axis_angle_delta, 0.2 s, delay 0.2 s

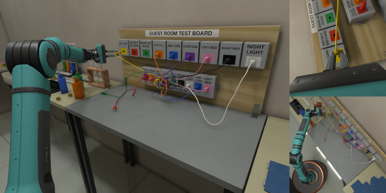R 669 708 261, 97 -22 -3, -2 5 -100, 14. Camera 208 -393 446, 47 79 -39, 85 -53 -5

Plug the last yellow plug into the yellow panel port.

position: 1.4 1.4 0.1; rotation: -0.88 -0.40 -0.27 3.7; gripper: 0.0
